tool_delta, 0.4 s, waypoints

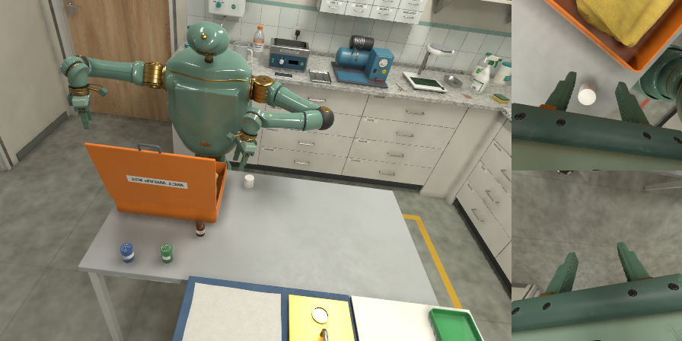R -592 695 1109, 0 100 -1, 28 -1 -96, 59. L 14 806 1072, -21 98 -7, -36 -1 93, 59. Base. Camera 941, 7 62 79, 99 -11 0

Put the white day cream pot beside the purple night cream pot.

R500500500500500500500 L432496512500499500501 B500500500
